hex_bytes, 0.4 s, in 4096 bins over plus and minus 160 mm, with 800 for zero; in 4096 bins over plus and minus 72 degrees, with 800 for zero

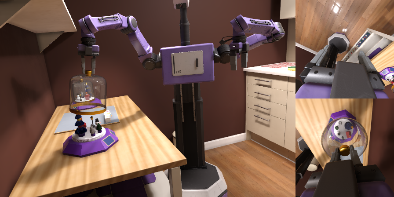R -296 91 1009, -17 99 -3, -95 -17 -28, 33. L 464 156 1105, 0 100 0, -78 0 -63, 94. Base. Camera 459, -3 24 97, 99 10 0

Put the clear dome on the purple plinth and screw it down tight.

80592494688D8057FCFFF800800800800800800000800800800
